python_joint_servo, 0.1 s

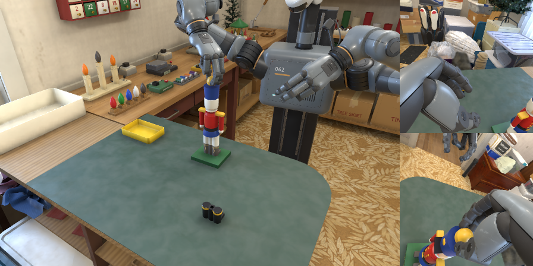R joints 139 98 -106 116 133 -68 -10, 481 -206 296, -1 0 -100, 60 80 0, 22, tips 17 27 123, 25 65 125, 6 66 125, -14 42 56. L joints 72 73 -37 108 -81 60 -115, 506 20 303, -7 -70 -71, -99 10 -1, 36, tips 17 -21 124, 26 -73 125, 6 -73 125, -13 -40 67. Torso joints 486. Camera 1259 127 604, -77 -38 -51, -43 90 -1
right.servo_j([2.426, 1.709, -1.845, 2.020, 2.316, -1.185, -0.174])
right.gripper.move(0.022)
right.move_thumb(0.017, 0.027, 0.123)
right.move_index(0.025, 0.065, 0.125)
right.move_middle(0.006, 0.066, 0.125)
right.move_ring(-0.014, 0.042, 0.056)
left.servo_j([1.255, 1.275, -0.646, 1.883, -1.421, 1.043, -2.011])
left.gripper.move(0.036)
left.move_thumb(0.017, -0.021, 0.124)
left.move_index(0.026, -0.073, 0.125)
left.move_middle(0.006, -0.073, 0.125)
left.move_ring(-0.013, -0.040, 0.067)
torso.move(0.486)

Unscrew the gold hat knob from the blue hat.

right.servo_j([2.339, 1.573, -1.815, 1.775, 2.614, -1.366, -0.751])
right.gripper.move(0.007)
right.move_thumb(0.018, 0.041, 0.119)
right.move_index(0.024, 0.056, 0.123)
right.move_middle(0.006, 0.059, 0.122)
right.move_ring(-0.013, 0.042, 0.057)
left.servo_j([1.261, 1.271, -0.647, 1.878, -1.421, 1.048, -2.011])
torso.move(0.485)
